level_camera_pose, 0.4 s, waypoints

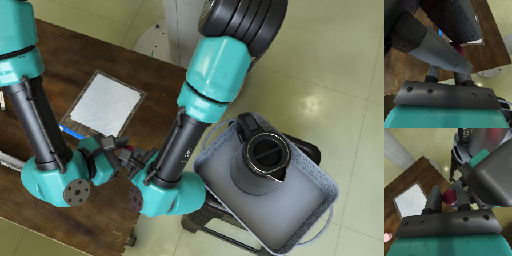R -152 788 242, 69 56 47, 57 0 -82, 30. L -141 840 231, -62 58 53, 65 0 76, 32. Camera 990, 0 94 35, 100 0 0
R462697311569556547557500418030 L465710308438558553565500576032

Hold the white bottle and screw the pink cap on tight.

R462697311580556524529500404022 L465710309424557531538500592022
